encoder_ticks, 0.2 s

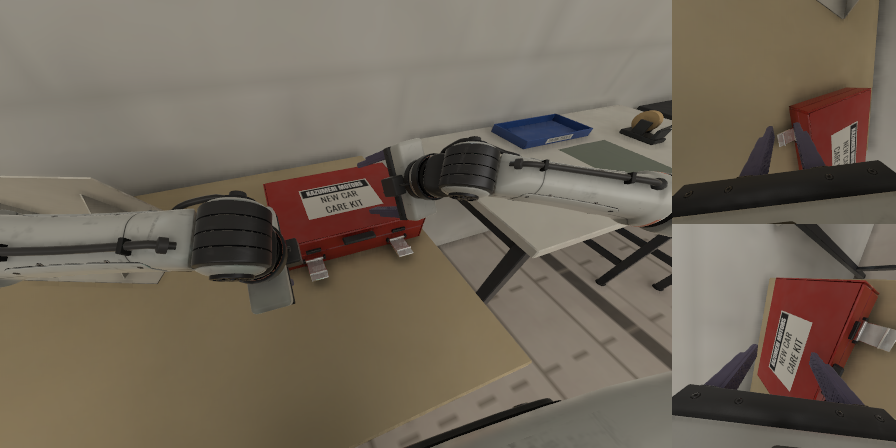R joints 75 63 -78 125 40 -62 -29, 567 -216 170, 77 15 -62, -60 -12 -79, 96. L joints 89 19 -91 120 60 -89 12, 433 2 114, 47 -9 -88, 88 2 47, 36. Torso joints 381. Base. Head -15 45. Camera 152 -21 502, 68 -19 -71, -26 -96 0
2902,2767,1161,3474,2505,1348,1713,96,3060,2265,1008,3418,2727,1032,2182,36,381,0,0,2048,1873,2556

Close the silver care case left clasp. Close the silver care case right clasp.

2902,2766,1161,3475,2504,1347,1713,96,3059,2266,1007,3418,2725,1033,2182,36,381,-44,1,1997,1873,2555
